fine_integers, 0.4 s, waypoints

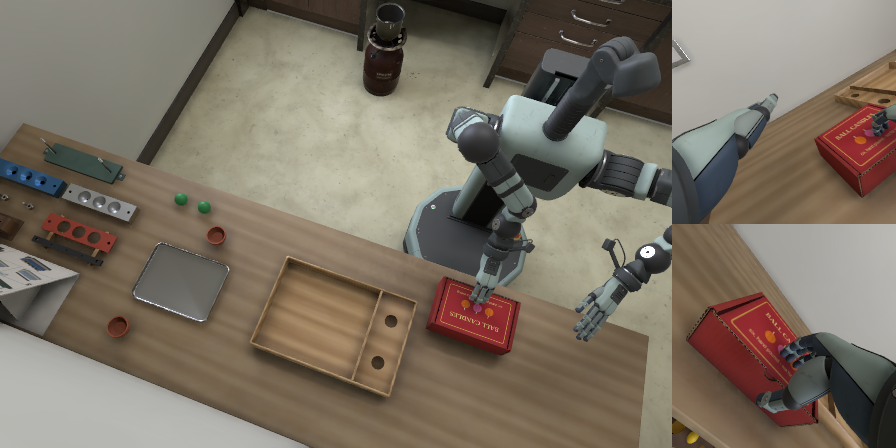R 459 -26 88, 17 0 -99, 99 2 17, 59, tips 12 4 104, 18 75 105, 4 76 105, -11 76 102. L 466 170 217, 19 -49 -85, -97 5 -25, 25, tips 46 -87 62, 23 -120 81, 4 -129 86, -15 -122 82. Base. Camera 946 -295 1354, -38 -13 -92, -36 93 2
45884,-2575,8815,21055,21589,1812,5931,1214,384,10436,1751,7511,10475,391,7639,10478,-1092,7578,10223,46582,16954,21683,18947,-21306,7663,2505,4619,-8704,6244,2261,-12031,8149,382,-12906,8588,-1485,-12199,8167,0,0,0

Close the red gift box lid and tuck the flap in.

45482,-4634,16113,21045,21570,1846,8060,1306,-1072,10356,1752,8812,10394,298,8936,10482,-1096,8965,10234,46545,16933,21706,18920,-21326,7664,2470,4621,-8705,6237,2221,-12064,8150,350,-12910,8514,-1480,-12195,8173,3,-18,-1
